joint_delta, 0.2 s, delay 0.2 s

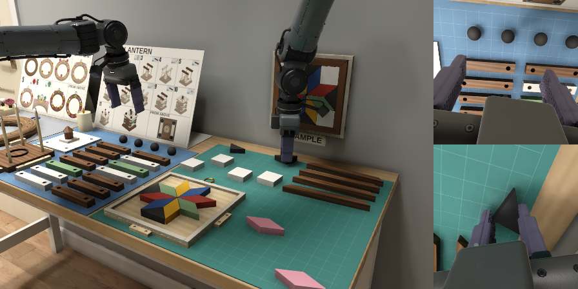R joints 62 30 -113 65 -46 -8 11, 463 -262 828, 0 0 -100, 90 43 0, 31. L joints -22 7 -12 118 -4 -86 11, 326 186 940, 16 -2 -99, -11 -99 0, 94. Torso joints 788. Base. Camera -453 -603 1219, 80 49 -35, 52 -85 -1

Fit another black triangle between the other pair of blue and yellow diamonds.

R531539499595475471551490 L500500500499500501500500 T501
